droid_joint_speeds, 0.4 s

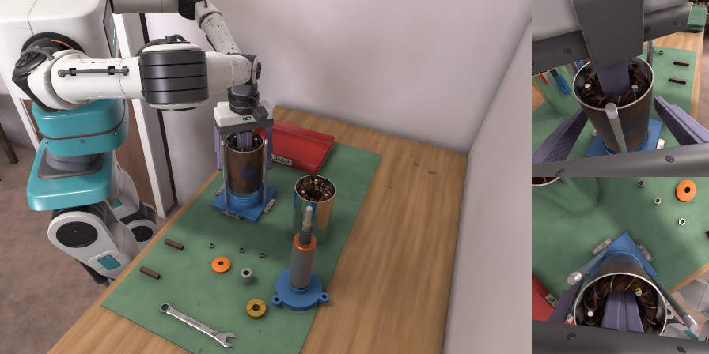R joints 115 45 -125 115 -81 68 149, 410 -213 124, 0 0 -100, -100 -7 0, 0. L joints 87 7 -112 82 -35 25 -67, 409 -213 124, -15 -81 -57, -98 18 0, 113. Torso joints 385. Base. Camera 251 -954 737, 21 73 -65, 97 -26 2

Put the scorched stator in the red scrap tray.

[-0.06, -0.02, -0.02, -0.02, -0.05, -0.04, 0.01, 0.89, -0.01, 0.00, 0.01, -0.01, 0.00, 0.01, -0.01, 0.37, 0.000, 0.000, 0.000, 0.000]
